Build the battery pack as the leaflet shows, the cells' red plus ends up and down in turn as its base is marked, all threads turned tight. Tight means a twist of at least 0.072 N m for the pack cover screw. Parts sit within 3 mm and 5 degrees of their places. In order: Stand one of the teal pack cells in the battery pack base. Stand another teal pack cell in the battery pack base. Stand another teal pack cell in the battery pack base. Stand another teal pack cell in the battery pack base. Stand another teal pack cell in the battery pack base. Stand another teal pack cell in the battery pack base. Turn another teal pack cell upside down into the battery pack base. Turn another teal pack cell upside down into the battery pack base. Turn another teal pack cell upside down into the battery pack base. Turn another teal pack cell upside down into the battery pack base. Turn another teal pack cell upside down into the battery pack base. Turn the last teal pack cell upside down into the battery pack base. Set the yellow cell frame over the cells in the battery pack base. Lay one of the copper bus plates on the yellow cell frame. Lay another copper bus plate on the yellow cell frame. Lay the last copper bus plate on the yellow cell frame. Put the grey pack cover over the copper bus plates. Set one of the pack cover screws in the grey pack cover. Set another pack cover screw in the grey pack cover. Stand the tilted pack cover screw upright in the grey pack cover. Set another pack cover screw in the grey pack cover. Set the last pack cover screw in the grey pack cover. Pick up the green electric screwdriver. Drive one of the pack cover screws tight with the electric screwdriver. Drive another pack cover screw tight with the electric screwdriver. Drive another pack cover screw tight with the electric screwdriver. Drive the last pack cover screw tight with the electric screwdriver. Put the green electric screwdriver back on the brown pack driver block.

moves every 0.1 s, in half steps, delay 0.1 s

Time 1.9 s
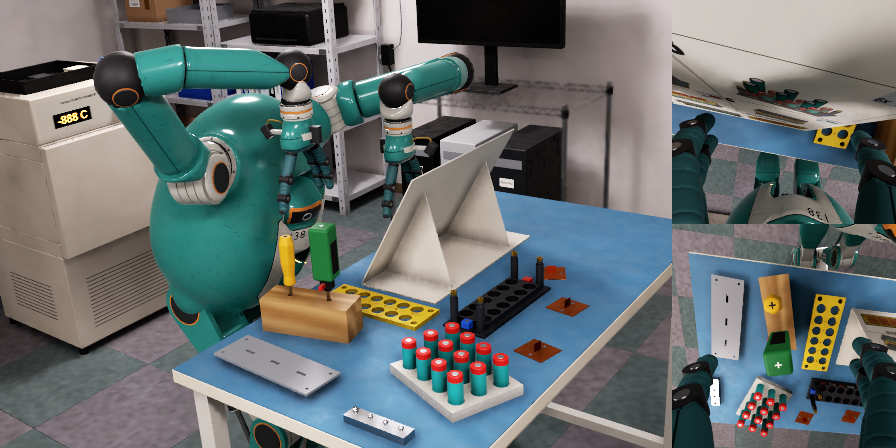C521 R476629635500600500549500587126t500425646i512574647m488574647e407564610 L525653683500600500450500413126t500575645i512426647m488426647e563600747

hold
R500492500e494484513 L500492500
R498474501499500498500e484452539 L500474500499500498500e496498499
R497456503e478422560 L498454501e492492500
R495446503499500498500e481414563 L498444501499500498500e484476504
R498448501e490428541 L499446502e479468506
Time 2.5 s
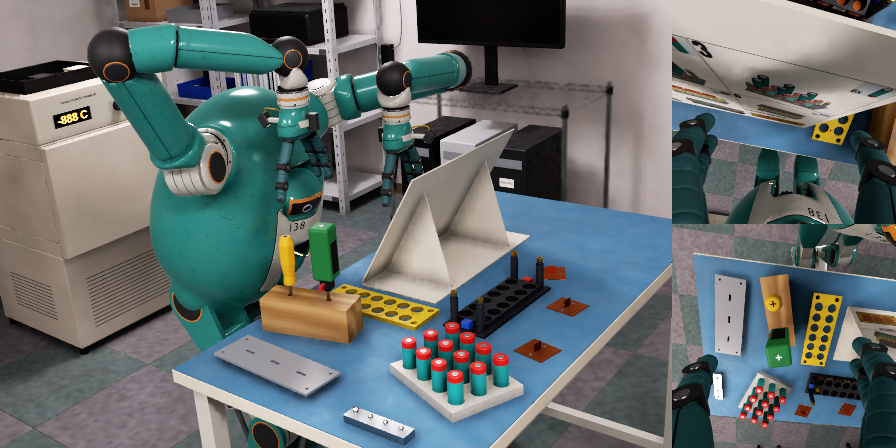C521 R476622636501600499549500587126t500425646i512574647m488574647e404555618 L525645683502600499450500413126t500575645i512426647m488426647e562599747

R500456500e498446514 L500458500e478470510
R503470497e507454504 L501472498501500502500e476476512
R506490495501500502500e513464504 L502494499e480492511
R505504497e515484500 L502508499501500502500e491508504
R502508499501500502500
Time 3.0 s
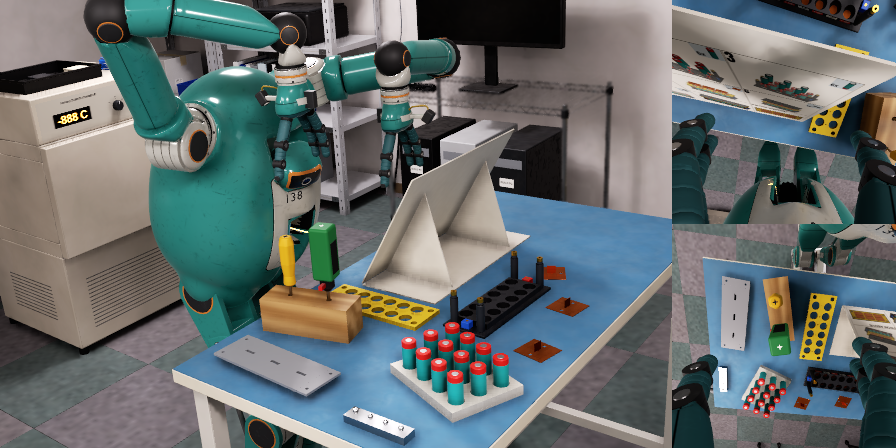C521 R476614635500600500549500587126t500425646i512574647m488574647e405539624 L525637683500600500450500413126t500575645i512426647m488426647e556592750

hold
L500494500
L499496502500500500500
L499488502e499486502
L500470500e495462503
